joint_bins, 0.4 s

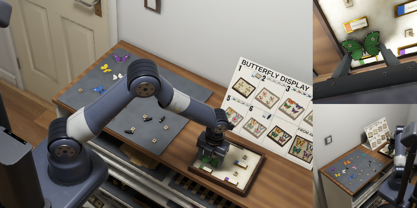R joints 50 51 75 -1 55 -53, 393 -397 44, -1 0 -100, 6 -100 0, 69. Torso joints 527. Base. Camera -619 -777 1443, 59 37 -72, 55 -83 3

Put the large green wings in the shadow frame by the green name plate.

128 131 128 128 126 128 155 128 128 128 128
